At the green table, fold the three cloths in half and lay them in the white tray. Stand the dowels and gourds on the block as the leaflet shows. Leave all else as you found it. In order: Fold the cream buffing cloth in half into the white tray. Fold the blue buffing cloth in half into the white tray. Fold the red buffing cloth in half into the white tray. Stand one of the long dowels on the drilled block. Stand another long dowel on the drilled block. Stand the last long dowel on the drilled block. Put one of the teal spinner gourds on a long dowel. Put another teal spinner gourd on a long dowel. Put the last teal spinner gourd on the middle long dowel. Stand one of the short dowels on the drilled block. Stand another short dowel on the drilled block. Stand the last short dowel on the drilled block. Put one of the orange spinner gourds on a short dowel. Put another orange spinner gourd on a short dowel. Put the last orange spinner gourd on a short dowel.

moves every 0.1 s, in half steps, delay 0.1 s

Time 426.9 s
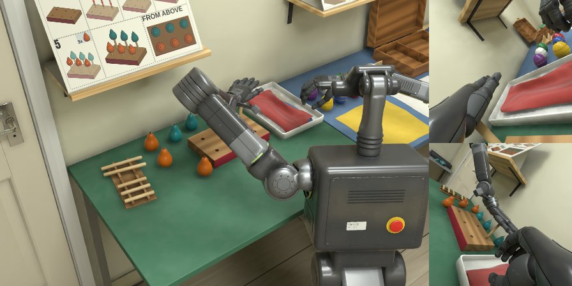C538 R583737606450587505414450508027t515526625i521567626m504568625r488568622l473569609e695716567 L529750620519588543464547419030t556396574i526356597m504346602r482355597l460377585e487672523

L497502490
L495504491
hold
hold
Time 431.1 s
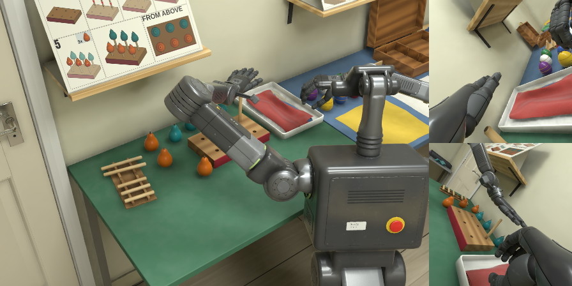C538 R583737606450587505414450508027t515526625i521567626m504568625r488568622l473569609e695716567 L527739618519588543464547419030t556396574i526356597m504346602r482355597l460377585e483672514

hold
hold
hold
L496498486
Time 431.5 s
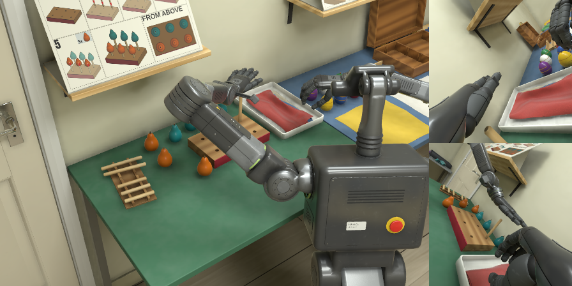C538 R583737606451587505414450508027t515526625i521567626m504568625r488568622l473569609e695716567 L527739618519588543464547419030t556396574i526356597m504346602r482355597l460377585e482672514

L487498470
L475496457
L469496446
L464496442
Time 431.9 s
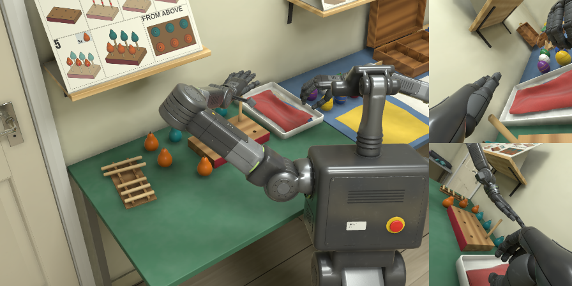C538 R583737606450587505414450508027t515526625i521567626m504568625r488568622l473569609e695716567 L524739612519588543464547419030t556396574i526356597m504346602r482355597l460377585e479674508

L463496443
L461496444e464558426
L461496444498498501500e475554429
L460494447496496500500e483546431
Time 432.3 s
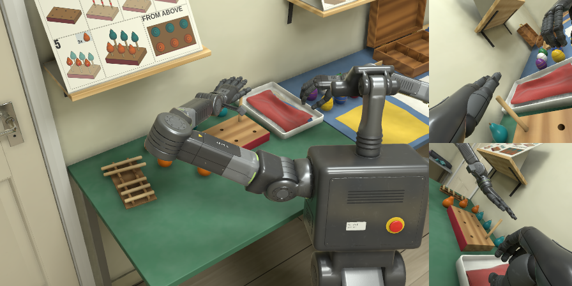C538 R583737606450587505414450508027t515526625i521567626m504568625r488568622l473569609e695716567 L515738600519588543464547419030t556396574i526356597m504346602r482355597l460377585e471686492

L458496448495494499500e492538433
L457496449495492499500e500526436
L455496450495492499500e504518435
L452494449496492498500e508516438
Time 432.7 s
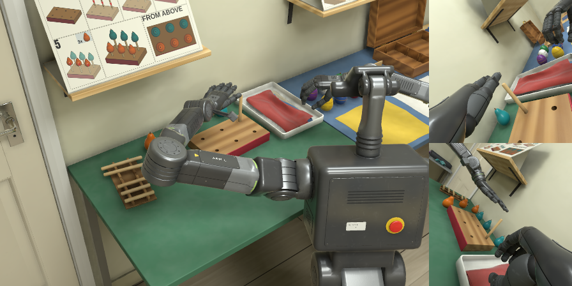C538 R583737606450587504414450508027t515526625i521567626m504568625r488568622l473569609e695716567 L507738590519589542469546417030t556396574i526356597m504346602r482355597l460377585e469694478

L454496453495492496500e511516443
L462496462496492498500e510512457
L473496474496494500500
L485496486
